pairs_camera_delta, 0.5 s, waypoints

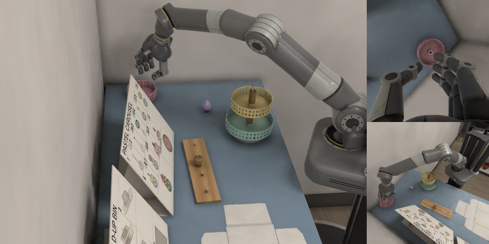R -128 -202 2056, -26 60 75, -68 -67 29, 24, tips 0 -25 176, 30 22 178, 0 22 178, -30 23 178. Base. Camera 1245, 1 -79 -61

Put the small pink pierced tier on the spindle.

position x=-1 y=+91 z=+71 rotation rx=+0.0 ry=-0.4 rz=-0.2 grip=-1 thumb thumb_x=+0 thumb_y=+0 thumb_z=+0 index index_x=+0 index_y=+0 index_z=+0 middle middle_x=+0 middle_y=+0 middle_z=+0 ring ring_x=+0 ring_y=+0 ring_z=+0 | base forward=+0 left=+0 turn_left=+0.0
